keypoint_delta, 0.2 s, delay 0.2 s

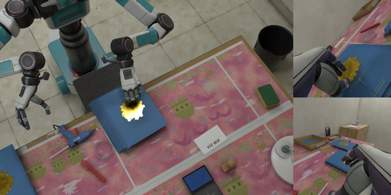R -418 1175 413, 34 78 -53, -69 -17 -70, 78, tips 14 1 122, 21 94 122, 4 94 123, -13 94 119, -28 94 102. L -76 1294 558, 12 95 -30, -18 32 93, 15, tips 15 -35 121, 21 -67 122, 4 -63 122, -13 -60 120, -28 -61 107. Camera 1365, 0 92 39, 100 0 0

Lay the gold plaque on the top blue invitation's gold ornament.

R500500500497499497503500504t500500500i500500500m500500500r500500500l500500500 L485453534509500484513473455t500509502i500489500m500493501r500488500l500488501
